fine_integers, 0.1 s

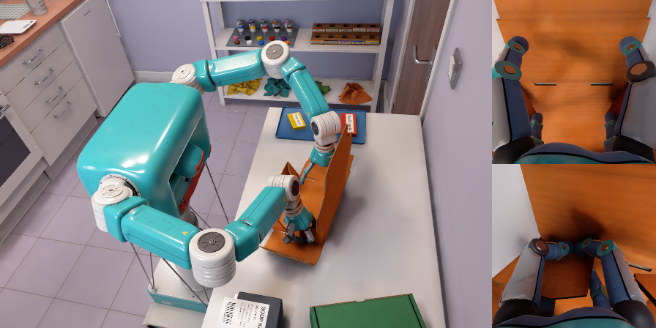R 511 -118 11, 31 -4 -95, -61 76 -23, 3, tips 0 -10 120, 7 0 118, 0 7 118, -6 0 118. L 528 121 30, -1 0 -100, 83 56 -1, 126, tips 0 70 123, 70 0 123, 0 -76 122, -75 0 122. Base. Camera 592 -751 973, -25 66 -71, 96 24 -11
51147,-11783,1126,-9831,26777,-2043,275,0,-956,12035,720,0,11828,0,659,11841,-605,0,11809,52844,12074,3010,-14692,-27681,31,12610,0,7000,12315,7008,0,12320,0,-7575,12166,-7470,0,12215,0,0,0

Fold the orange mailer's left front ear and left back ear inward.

50994,-11833,-420,-10053,26885,-2028,0,0,1482,10097,-2337,0,9047,0,-2414,8960,2292,0,9134,53937,16912,2975,-14326,-27866,37,12610,0,6993,12320,7012,0,12320,0,-7275,12266,-7370,0,12215,-20,0,0
